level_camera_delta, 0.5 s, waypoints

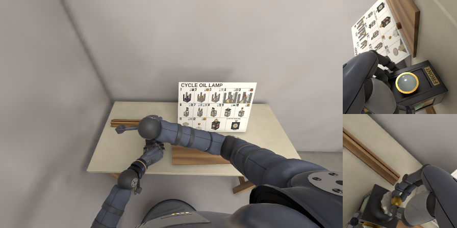R -95 549 334, -1 100 0, -8 0 100, 12, tips 14 33 124, 24 60 125, 6 59 125, -10 43 56, -22 41 51. L -90 635 301, -17 45 88, -98 0 -19, 44, tips 14 -7 124, 14 -89 125, 6 -45 63, -10 -43 56, -22 -41 51. Camera 708, 0 78 63, 100 0 0

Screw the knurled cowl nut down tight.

R500500502500404499506t500497500i500503500m500503500r499500500l501499500 L500500500500500500486t503479498i503522499m500500500r500500500l500500500
